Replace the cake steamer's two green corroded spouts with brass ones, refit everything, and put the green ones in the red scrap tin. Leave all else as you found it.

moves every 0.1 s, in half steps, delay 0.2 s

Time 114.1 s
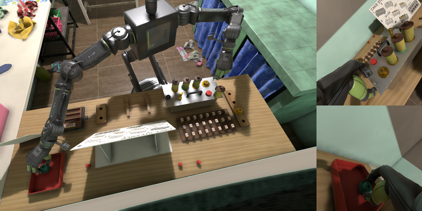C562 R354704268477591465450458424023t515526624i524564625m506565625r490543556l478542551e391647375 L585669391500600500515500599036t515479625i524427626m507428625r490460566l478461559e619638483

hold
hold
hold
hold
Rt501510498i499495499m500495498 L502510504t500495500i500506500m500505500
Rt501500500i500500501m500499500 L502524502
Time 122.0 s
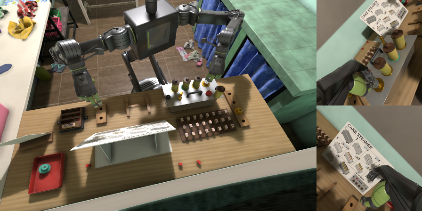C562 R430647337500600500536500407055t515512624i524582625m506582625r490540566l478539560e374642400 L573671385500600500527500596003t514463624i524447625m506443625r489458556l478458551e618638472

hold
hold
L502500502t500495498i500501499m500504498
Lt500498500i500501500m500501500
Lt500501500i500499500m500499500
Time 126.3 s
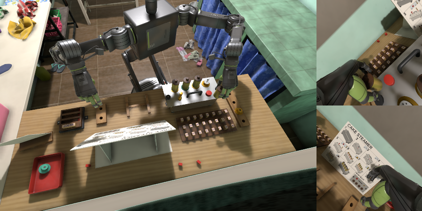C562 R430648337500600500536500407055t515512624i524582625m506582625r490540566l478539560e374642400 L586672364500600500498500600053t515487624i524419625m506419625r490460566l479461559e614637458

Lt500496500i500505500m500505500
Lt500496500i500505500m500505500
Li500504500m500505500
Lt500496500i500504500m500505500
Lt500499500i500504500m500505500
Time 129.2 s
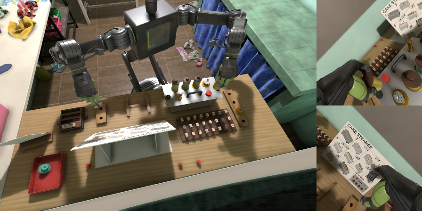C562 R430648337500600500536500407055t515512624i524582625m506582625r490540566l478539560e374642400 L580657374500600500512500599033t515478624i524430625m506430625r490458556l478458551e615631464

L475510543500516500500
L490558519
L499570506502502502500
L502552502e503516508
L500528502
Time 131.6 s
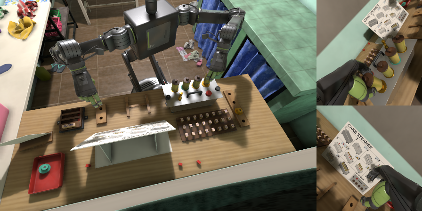C562 R430647337500600500536500407055t515512624i524582625m506582625r490540566l478539560e374642400 L573665385500600500527500596033t515478624i524430625m506430625r490458556l478458551e618636471

L500524504
L500526504
L500518502
hold
hold
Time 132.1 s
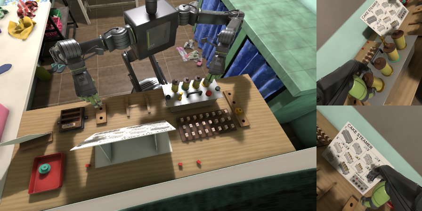C562 R430647337500600500536500407055t515512624i524582625m506582625r490540566l478539560e374642400 L573671385500600500527500596033t515478624i524430625m506430625r490458556l478458551e618639472

hold
hold
L502498502t501484497i498508499m500508498
L502500502t500495499i499503499m500503499
Lt500501500i500499500m500499500
Lt500503500i500497500m500497500
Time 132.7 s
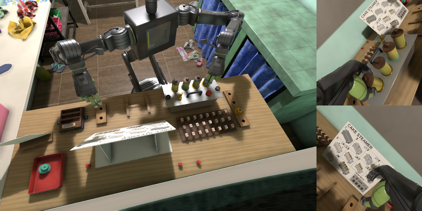C562 R430647337500600500536500407055t515512624i524582625m506582625r490540566l478539560e374642400 L573672384500600500527500596034t515479624i524430625m506430625r490458556l478458551e618639472

Lt500504500i500495500m500495500
Lt500510500i500489500m500488500r500500503l501502502
Lt500507500i500491500m500491500r500501504l500501503
Lm500495500r500502507l500502505
hold
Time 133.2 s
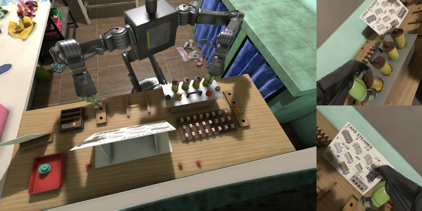C562 R430647337500600500536500407055t515512624i524582625m506582625r490540566l478539560e374642400 L573672385500600500527500596054t515488624i524419625m506418625r490458559l478459553e618639472

Lr500501504l500500502
R506498503 L500494502l501500502
R525498511500496500500 L500476502r500500502
R548498518500494500500 L502454502l500500502
R574500528500490500500 L504434502l500500502
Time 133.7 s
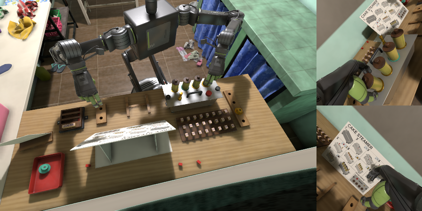C562 R432648338500600500537500407055t515512624i524582625m506582625r490540566l478539560e374642399 L573670385500600500527500596056t515489624i524418625m506418625r490460565l479460558e618638472

R593502535500488500500 L510426499500498500500
R601504538500488500500 L527448491500488500500
R603504538500486500500 L545476485500478500500
R601502538500486498500 L560506479500470500500
R601502540500486498500e553476439 L570522476500466500500
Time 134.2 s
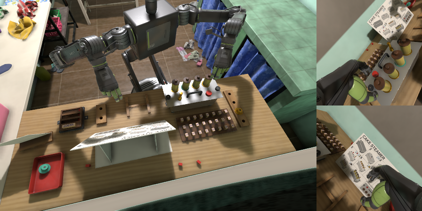C562 R456649347499600500547500412055t515512624i524582625m506582625r490540566l478539560e381638387 L578656382500600500518500598056t515489624i524418625m506418625r490460566l479460560e617632470

R601502540500486500500 L572530475500466500500
R601502538500488500500 L570530476500466498500
R601504538500488500500 L570528476500464498500
R601504538500486498500 L569528474498466500500
R601504540500486498500 L569528474498466500500e497500490
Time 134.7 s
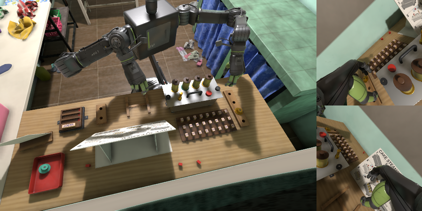C562 R484650357499600500558500418055t515512624i524582625m506582625r490540566l478539560e400632368 L598664375500600501486499599056t515489624i524418625m506418625r490460566l479460560e617635469

R599502541500486500500e596472457 L568528476500466498500e496500484
R597502539500486500500 L568526476500466498500
R599502539500488498500 L568526476500466498500
R599504539500488498500 L568528476500466498500
R599502539500486498500 L562524477498468498500
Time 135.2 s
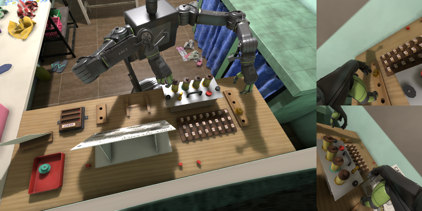C562 R512652367499600500568500426055t515512624i524582625m506582625r490540566l478539560e428625357 L617672367499600501455499589056t515489624i524418625m506418625r490460566l479460560e616636464

R597504539500486500500 L550520480498474498500
R591504538500488500500e593486501 L537514488500480498500
R576502531500490498500 L517506494
R555500524500492498500
R526500513 L496496500500500500500
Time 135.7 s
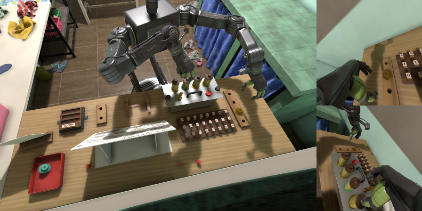C562 R538653377499600500576501435055t515512624i524582625m506582625r490540566l478539560e454621356 L630678362500600500437500577056t515489624i524418625m506418625r490460566l479460560e614638458

R504498504
hold
hold
hold
hold
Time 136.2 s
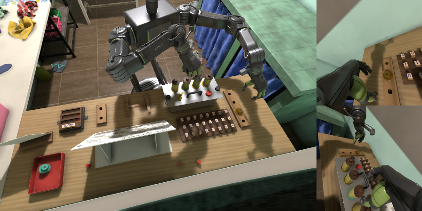C562 R542653378500600500577500436055t515512624i524582625m506582625r490540566l478539560e458621356 L629677362500600500437500577056t515489624i524418625m506418625r490460566l479460560e614638458

R496498500
R494500501 L494496501
hold
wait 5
R496520502
R496542502
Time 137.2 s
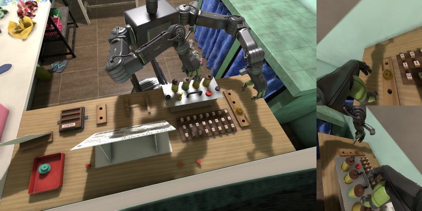C562 R541653378500600500577500436055t515512624i524582625m506582625r490540566l478539560e457622356 L629677362500600500437500577056t515489624i524418625m506418625r490460566l479460560e614638458

R498556502
R498558502
R498556502
R498548502
R498528502
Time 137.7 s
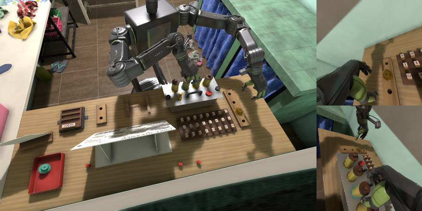C562 R541666379500600500577500436055t515512624i524582625m506582625r490540566l478539560e457630354 L629677362500600500437500577056t515489624i524418625m506418625r490460566l479460560e614638458

R496508502
hold
hold
R498498500t500505500i500495500m500495500
R498500500
